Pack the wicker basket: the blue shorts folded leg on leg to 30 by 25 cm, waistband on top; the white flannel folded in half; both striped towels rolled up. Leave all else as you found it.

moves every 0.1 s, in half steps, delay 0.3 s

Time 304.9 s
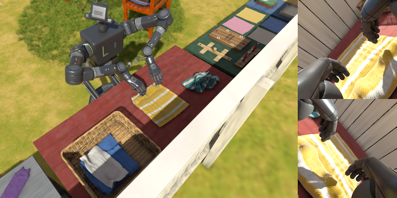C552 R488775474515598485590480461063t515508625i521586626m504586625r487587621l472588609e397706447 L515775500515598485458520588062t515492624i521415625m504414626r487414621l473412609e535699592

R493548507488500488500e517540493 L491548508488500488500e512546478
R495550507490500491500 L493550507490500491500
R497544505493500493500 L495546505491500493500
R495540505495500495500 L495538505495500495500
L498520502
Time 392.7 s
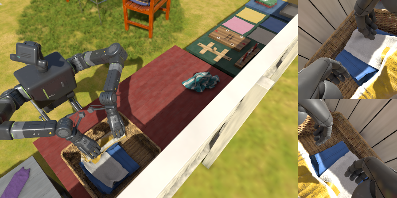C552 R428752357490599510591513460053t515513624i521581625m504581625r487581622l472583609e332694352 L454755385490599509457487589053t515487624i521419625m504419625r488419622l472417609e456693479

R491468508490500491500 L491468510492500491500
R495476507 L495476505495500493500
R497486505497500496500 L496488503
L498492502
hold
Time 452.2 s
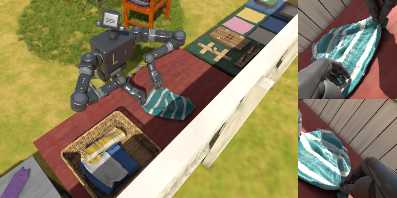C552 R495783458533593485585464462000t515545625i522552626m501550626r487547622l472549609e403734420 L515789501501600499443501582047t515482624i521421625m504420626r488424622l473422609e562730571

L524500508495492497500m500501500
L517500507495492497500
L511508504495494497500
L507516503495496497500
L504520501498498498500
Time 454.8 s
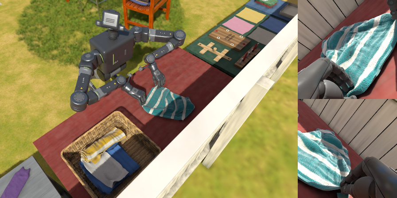C552 R495783458533593485585464462000t515545625i522552626m501550626r487547622l472549609e403734420 L522791502507599492436511576012t515473625i521444626m504447626r488444622l472442609e563734576

Lt500490499i500506499m500502499r500505500l501505500
Lt501485496i499507498m500505497
Lt503471490i498513495m501509496
Lt504460481i497519491m501512494
Lt505458479i497520490m501512493
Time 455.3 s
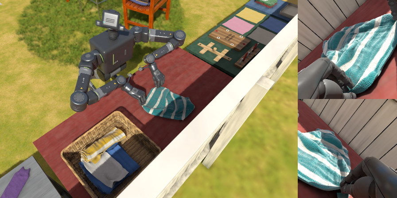C552 R495783458533593485585464462000t515545625i522552626m501550626r487547622l472549609e403734420 L522791502508599491436512576003t515468626i522450626m504451626r487452622l472450609e563734576

Lm500512493
Li497520490
L498504502500500500500
hold
hold
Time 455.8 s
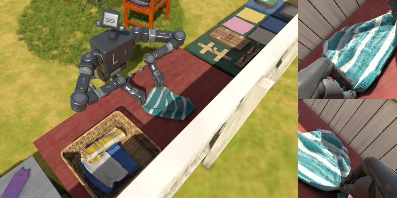C552 R495783458533593485585464462000t515545625i522552626m501550626r487547622l472549609e403734420 L523791502508599491436512576000t516466626i522451625m506452626r487453622l473451609e563734576

R500494500 L502496502498502498500e501490504
R500490500 L504484499498506498500
R504482497 L509468494495510495500
R504478497e502480500 L512456490491512493500
R505474495 L520450485484514490500
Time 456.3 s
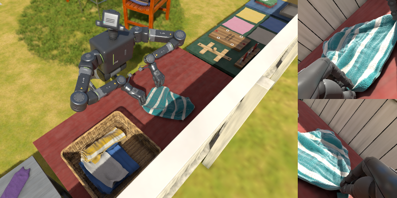C552 R495783458533593485585464462000t515545625i522552626m501550626r487547622l472549609e403733420 L523791502508599490437513577000t516466625i521451625m502453625r487453622l473451609e563734576

R504476497 L523450480480516489500
R505476495500500498500 L527454477480516487500
R503478495 L527458477480514487500
R503484495 L525468480482510489500
R502488498 L518478485487508492500
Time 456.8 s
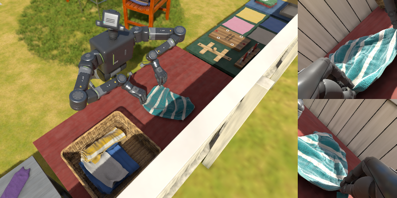C552 R497778457533593485585464462000t515545625i522552626m501550626r487547622l472549609e403730420 L527781498513597479447525581000t516465625i521450626m503454625r487453622l473451609e563729583

L509490492
hold
hold
hold
R502488498498500498500 L502490498
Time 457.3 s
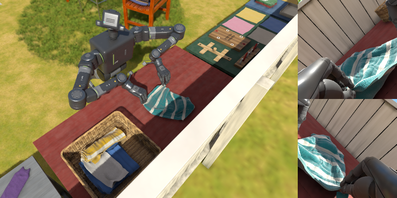C552 R498775456534593485585463462000t515545625i522552626m501550626r487547622l472549609e402728420 L532775494518593468455537581000t516465625i521450626m503454625r487453622l473451609e563729590

R505474495 L505478495498502498500e498482502
R510456488 L512462488
R511444484500500498500 L518450487498502498500
R515434479499500496500e488462504 L521442482498502498500
R514430477497500496500e488460504 L521438482496504499500
R516428477497500496500e493462505 L521436480496504499500i497522489
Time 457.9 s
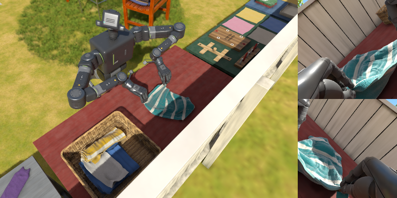C552 R499769454535592484584462463000t515545625i522552626m501550626r487547622l472549609e401724420 L534770491519592466456538581000t516465625i521449626m503454625r487453622l473451609e563725591

R516430477497500496500e493466505 L523434480496504499500
R519428479499500496500 L523432480496502499500
R517428479499500496500 L521434480495502497500
R517428479499500496500 L519434481495502497500
R517430479497500494500 L519434481
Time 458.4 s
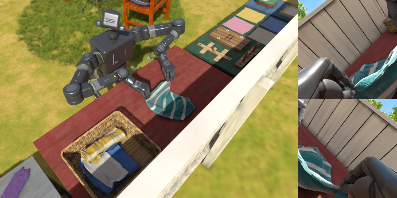C552 R504752448538591483583459463000t515545625i522552626m501550626r487547622l472549609e399716421 L540755487519591463459541581000t516464625i522449626m503454625r487453622l473451609e562718593

R519428479497500494500 L521432480496502499500e494468499
R519428481497500494500 L521430480496502499500
R519426481497498494500 L521428482493502497500
R517430481497498494500 L519430483495502497500
R519428479e505472507 L519430481495502497500
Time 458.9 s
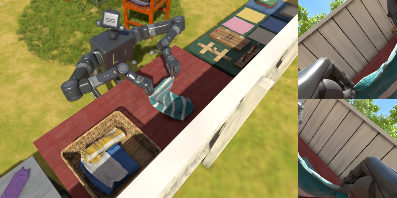C552 R508737444541590482582456464000t515545625i522552626m501550626r487547622l472549609e399711422 L545741482519590460460544581000t516464625i522449626m503454625r487453622l473451609e561713592

R519428481497500494500e508470509 L519428481495502497500
R519426481497498494500 L519428483493502497500e492476489
R517428483497498494500 L519428483493502497500e493474493
R519426481497498494500 L517426481493502497500e492472487
R519428483497500494500 L519426481e493476481
